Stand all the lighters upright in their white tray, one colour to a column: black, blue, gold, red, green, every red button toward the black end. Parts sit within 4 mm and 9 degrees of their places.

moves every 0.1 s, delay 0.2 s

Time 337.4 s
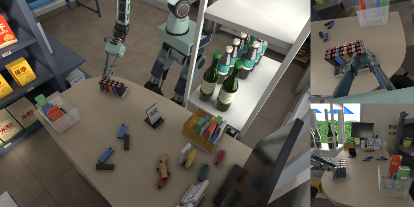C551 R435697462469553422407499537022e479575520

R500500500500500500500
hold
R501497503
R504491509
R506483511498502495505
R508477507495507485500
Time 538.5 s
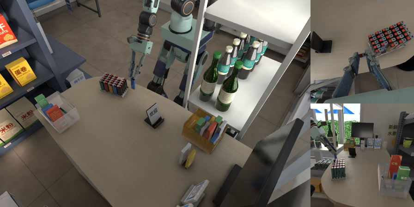C551 R474685453471581449413500549020e517555532

R482498526496494502500e484503530
R469498521495493502500
R466503506496493502500
R469509491497496502500
R480511485
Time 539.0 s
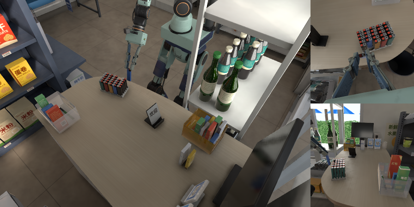C551 R464685467474576441408500539020e506559549

R490508489500500501500
R497503495
R500501499500500501500
hold
R500500500
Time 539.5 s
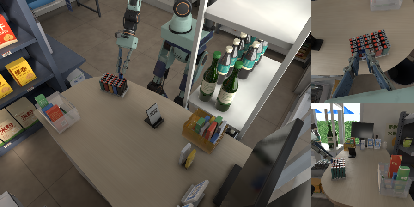C551 R457688461475575438407499537020e498563545

hold
R499501500500500499500
R499501500499500498500
R499502501
R500504501
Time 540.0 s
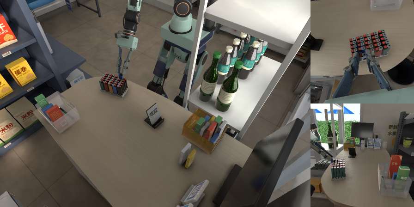C551 R457689461476575438407500537020e497563546

R501504500502500499500
R499503497504500498500
R498502496506500498500
R499503496506500498500
R499502496506500498500
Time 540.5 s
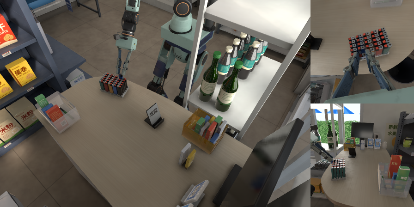C551 R456690460478578442407501537020e495564546

R498502496505500498500
R498502495505501498500
R499502496504501498500
hold
hold
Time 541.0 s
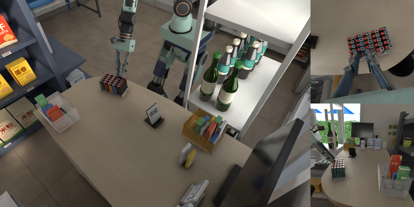C551 R456692458481585450407501538020e493566544

hold
R499500500500499500510
R499500500500499500508
hold
R501500500
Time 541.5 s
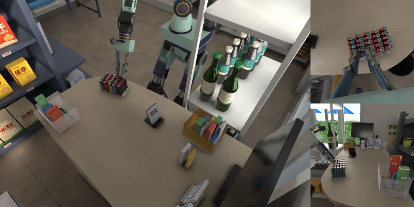C551 R455691458481585450407501537030e492566545

hold
R500495500
R500488500500500500511
R501475505
R504462511
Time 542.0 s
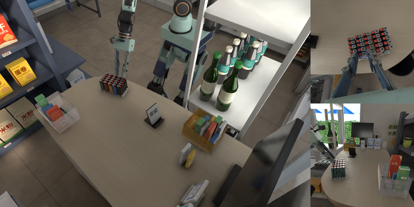C551 R455689458481585450407501537030e493566547

R507459521
R509463528e531490542
R509472526e530491531
R505487512e514497515
R501498502e502501505
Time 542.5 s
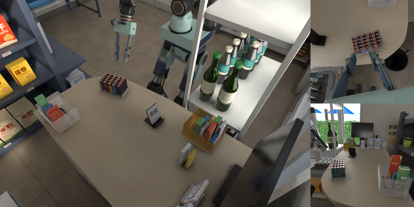C551 R460670470480585451407500537040e507561567

Re498502501
hold
hold
hold
hold
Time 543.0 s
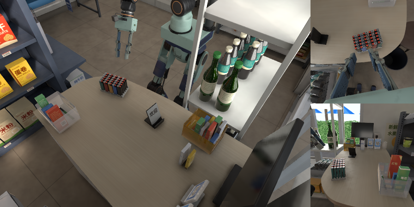C551 R460670470481585451407501537040e508561568

hold
hold
hold
hold
hold
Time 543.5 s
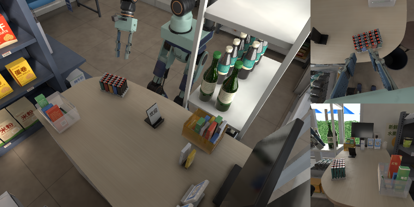C551 R460670470481585451407501537040e508561568

hold
hold
hold
hold
hold
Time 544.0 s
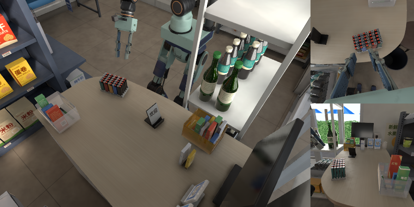C551 R460670470481585451407501537040e508561568

done
